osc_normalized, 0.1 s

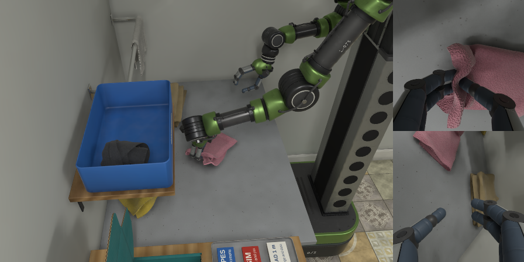R 361 -136 152, 76 18 -62, 64 -9 76, 40, tips 0 -29 146, 12 28 147, -12 28 147. L 558 155 46, 9 -12 -99, -49 -87 6, 1, tips 0 9 142, 12 -9 144, -12 -9 144. Base. Camera 574 1041 1001, -1 -73 -68, -100 4 -3

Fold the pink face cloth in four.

[0.000, 0.000, 0.000, 0.000, 0.000, 0.000, 0.37, 0.000, 0.000, 0.000, 0.000, 0.000, 0.000, 0.000, 0.000, 0.000, -0.021, -0.030, 0.019, 0.041, -0.025, -0.017, 1.00, 0.000, 0.000, 0.000, 0.000, 0.000, 0.000, 0.000, 0.000, 0.000, 0.000, 0.000, 0.000]
